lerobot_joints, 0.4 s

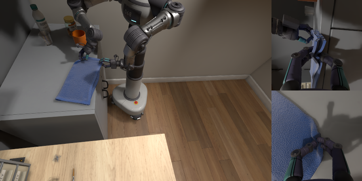R joints 69 38 84 113 33 88 4, 369 -150 915, 52 -24 -82, -25 -96 12, 1, tips 0 -4 93, 8 6 94, -8 9 95. L joints 85 -10 14 99 -42 84 -21, 311 -57 907, 57 -81 -10, -6 8 -99, 1, tips 0 5 94, 8 -7 95, -8 -7 95. Torso joints 401. Camera 676 415 1480, -50 -28 -82, -61 79 10
{"right_j1.pos": 69.0, "right_j2.pos": 38.5, "right_j3.pos": 83.7, "right_j4.pos": 112.9, "right_j5.pos": 32.6, "right_j6.pos": 88.3, "right_j7.pos": 4.1, "right_grip.pos": 1, "right_thumb_x.pos": 0.0, "right_thumb_y.pos": -4.4, "right_thumb_z.pos": 92.9, "right_index_x.pos": 7.6, "right_index_y.pos": 6.1, "right_index_z.pos": 94.4, "right_middle_x.pos": -7.6, "right_middle_y.pos": 9.2, "right_middle_z.pos": 95.5, "left_j1.pos": 85.0, "left_j2.pos": -10.3, "left_j3.pos": 14.4, "left_j4.pos": 99.4, "left_j5.pos": -41.8, "left_j6.pos": 84.1, "left_j7.pos": -21.1, "left_grip.pos": 2, "left_thumb_x.pos": 0.0, "left_thumb_y.pos": 5.2, "left_thumb_z.pos": 93.5, "left_index_x.pos": 7.6, "left_index_y.pos": -7.4, "left_index_z.pos": 95.5, "left_middle_x.pos": -7.6, "left_middle_y.pos": -7.3, "left_middle_z.pos": 94.9, "t1.pos": 400.9}

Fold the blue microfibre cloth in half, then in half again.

{"right_j1.pos": 73.0, "right_j2.pos": 37.6, "right_j3.pos": 84.1, "right_j4.pos": 108.5, "right_j5.pos": 36.9, "right_j6.pos": 85.9, "right_j7.pos": -4.2, "right_grip.pos": 0, "right_thumb_x.pos": 0.0, "right_thumb_y.pos": 10.5, "right_thumb_z.pos": 83.3, "right_index_x.pos": 7.6, "right_index_y.pos": -6.9, "right_index_z.pos": 88.4, "right_middle_x.pos": -7.6, "right_middle_y.pos": -5.9, "right_middle_z.pos": 87.9, "left_j1.pos": 88.1, "left_j2.pos": -8.8, "left_j3.pos": 20.1, "left_j4.pos": 101.9, "left_j5.pos": -38.2, "left_j6.pos": 82.1, "left_j7.pos": -15.8, "left_grip.pos": 0, "left_thumb_x.pos": 0.0, "left_thumb_y.pos": -11.5, "left_thumb_z.pos": 82.8, "left_index_x.pos": 7.6, "left_index_y.pos": 8.5, "left_index_z.pos": 87.4, "left_middle_x.pos": -7.6, "left_middle_y.pos": 6.0, "left_middle_z.pos": 87.8, "t1.pos": 400.9}
